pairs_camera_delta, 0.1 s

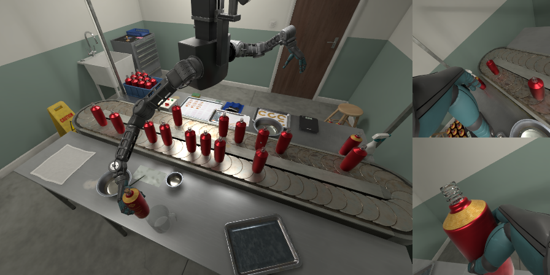R -341 327 854, 83 56 9, -36 65 -67, 70, tips 14 6 124, 20 89 125, 3 92 125, -13 91 121. L 587 -465 1167, 1 72 70, -76 -45 47, 96, tips 15 12 123, 21 -106 124, 4 -106 125, -13 -107 122. Base. Camera 1837, -1 -72 -70

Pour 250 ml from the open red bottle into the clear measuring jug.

R: position x=-2 y=-1 z=-2 rotation rx=+0.0 ry=-0.1 rz=+0.1 grip=-15 thumb thumb_x=+3 thumb_y=+35 thumb_z=-5 index index_x=+0 index_y=-17 index_z=-1 middle middle_x=+1 middle_y=-10 middle_z=-1 ring ring_x=+1 ring_y=-6 ring_z=+0 | L: position x=-1 y=+1 z=+0 rotation rx=-0.1 ry=+0.0 rz=+0.0 | base forward=+0 left=+0 turn_left=+0.0
